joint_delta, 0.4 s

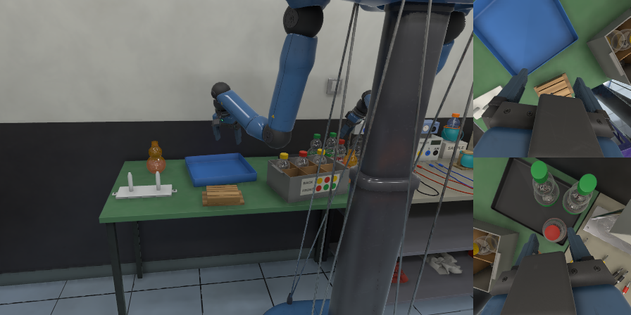R joints 9 20 82 20 -85 -50, 626 -226 200, 33 29 -90, 67 -75 0, 60. L joints 37 4 112 17 -110 -64, 426 398 235, 25 -16 -96, -56 -83 0, 94. Torso joints 816. Base. Camera -874 500 636, 93 -10 -35, -10 -99 3

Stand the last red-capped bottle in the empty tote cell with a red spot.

R491508410503578480471 L500500501500500500500 B500500500
